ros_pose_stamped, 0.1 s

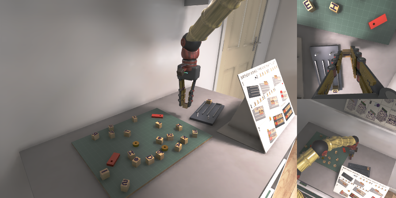R 670 -369 84, 0 0 -100, 100 10 0, 23. Base. Camera 307 345 445, 59 -70 -40, -77 -64 -1
pose: {position: {x: 0.6695, y: -0.3691, z: 0.0844}, orientation: {x: 0.672, y: 0.740, z: 0.001, w: 0.000}}
gripper: {position: 0.0234}
base: {forward: 0.0000, left: 0.0000, turn_left: 0.000}

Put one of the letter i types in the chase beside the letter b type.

pose: {position: {x: 0.6561, y: -0.4291, z: 0.0842}, orientation: {x: 0.672, y: 0.740, z: -0.002, w: 0.004}}
gripper: {position: 0.0197}
base: {forward: 0.0002, left: 0.0001, turn_left: 0.000}
